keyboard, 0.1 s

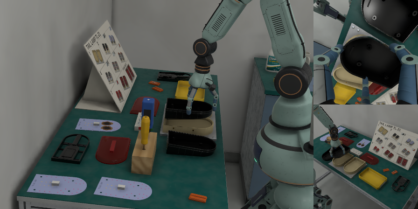R 215 744 1692, -1 100 -1, -100 -1 9, 120, tips 0 -66 148, 61 34 147, -60 34 147. Base. Camera 871, 3 40 91, 100 -6 0

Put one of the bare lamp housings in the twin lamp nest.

> f6 w6 x15
